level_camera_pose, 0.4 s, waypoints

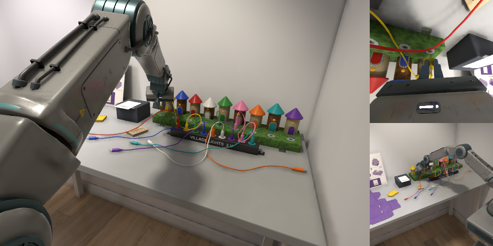R -96 298 901, -2 77 64, -100 0 -3, 11. Base. Camera 1228, 1 38 92, 100 -3 0
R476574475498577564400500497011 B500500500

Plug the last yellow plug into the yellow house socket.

R476578475498577564400501497000
